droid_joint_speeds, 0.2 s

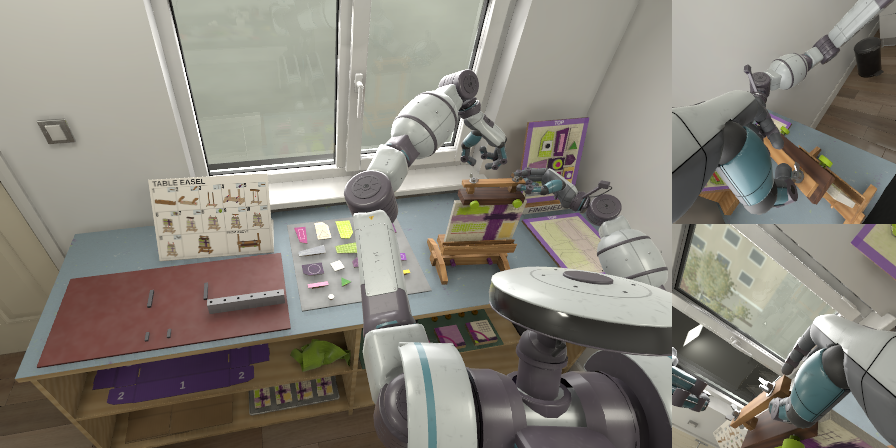R joints 72 46 -22 89 115 -43 35, 858 -241 362, 1 100 -4, 100 -1 3, 24, tips 21 27 153, 23 88 155, 9 55 92. L joints 130 10 -72 51 118 -94 -60, 828 -86 434, 0 0 -100, 33 94 0, 12, tips 24 -35 133, 26 -82 136, 9 -54 93. Torso joints 383. Base. Camera -215 347 1112, 75 0 -67, 2 -100 2

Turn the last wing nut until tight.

[0.04, -0.04, -0.01, -0.06, -0.01, -0.02, -0.02, 0.81, 0.000, 0.000, 0.000, 0.000, 0.000, 0.000, 0.000, 0.000, 0.000, 0.00, 0.00, 0.00, -0.01, 0.00, 0.00, 0.00, 0.90, 0.000, 0.000, 0.000, 0.000, 0.000, 0.000, 0.000, 0.000, 0.000, 0.000, 0.000, 0.000, 0.00]
